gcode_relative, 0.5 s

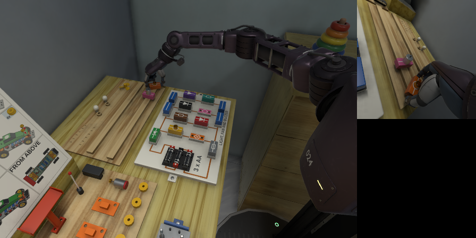R 536 -472 32, 0 0 -100, 93 37 0, 30, tips 12 10 104, 13 69 105, 5 36 62, -8 34 56, -18 33 50. Base. Camera 375 265 568, 6 -71 -70, -100 -10 2

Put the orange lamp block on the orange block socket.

G91 G1 X0.2 Y-0.1 Z5.6 A0.0 B0.0 C0.0 S11.9
M100 (thumb) 1.0 10.6 -0.9
M100 (index) 0.8 -10.8 -0.9
M100 (middle) 0.1 0.0 -2.9
M100 (ring) 0.0 0.0 -2.1
M100 (little) 0.8 -0.2 -1.5
